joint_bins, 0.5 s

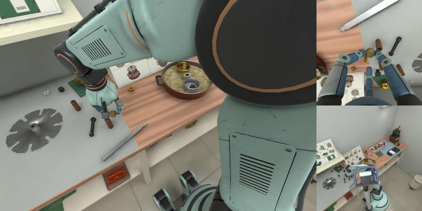R joints -24 5 105 -11 58 -19, 405 148 112, 8 -7 -99, 67 75 0, 41, tips 0 -19 150, 14 15 156, -39 22 147. Torso joints 163. Base. Head -32 52. Camera 44 170 547, 52 -33 -79, -53 -85 0

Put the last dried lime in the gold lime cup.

189 125 119 151 125 1 68 128 128 128 128 128 128 128 128 128 128 128 128 128 128 128
